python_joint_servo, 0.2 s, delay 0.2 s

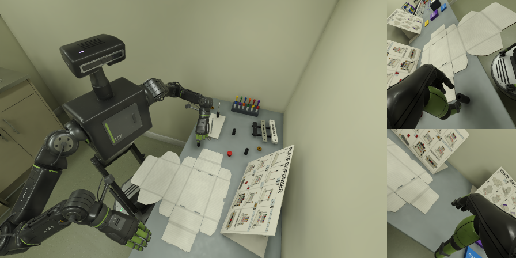R joints 32 57 -18 133 62 -88 25, 402 -231 196, 0 0 -100, 91 41 0, 96, tips 15 -12 123, 21 106 124, 4 106 125, -13 107 122, -28 104 102. L joints -39 48 38 128 89 -79 -52, 252 339 72, 0 -1 -100, -49 87 -1, 19, tips 15 -23 124, 15 -70 125, 7 -43 74, -10 -40 66, -21 -39 59. Torso joints 425. Base. Camera 676 -242 897, -44 54 -72, 77 64 1
right.servo_j([0.553, 0.999, -0.318, 2.319, 1.091, -1.531, 0.441])
right.gripper.move(0.096)
right.move_thumb(0.015, -0.012, 0.123)
right.move_index(0.021, 0.106, 0.124)
right.move_middle(0.004, 0.106, 0.125)
right.move_ring(-0.013, 0.107, 0.122)
right.move_little(-0.028, 0.104, 0.102)
left.servo_j([-0.672, 0.835, 0.656, 2.240, 1.546, -1.382, -0.905])
left.gripper.move(0.019)
left.move_thumb(0.015, -0.023, 0.124)
left.move_index(0.015, -0.070, 0.125)
left.move_middle(0.007, -0.043, 0.074)
left.move_ring(-0.010, -0.040, 0.066)
left.move_little(-0.021, -0.039, 0.059)
torso.move(0.425)
base.move(0.000, 0.000, 0.000)

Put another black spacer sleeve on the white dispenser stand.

left.servo_j([-0.682, 0.812, 0.620, 2.223, 1.508, -1.355, -0.942])
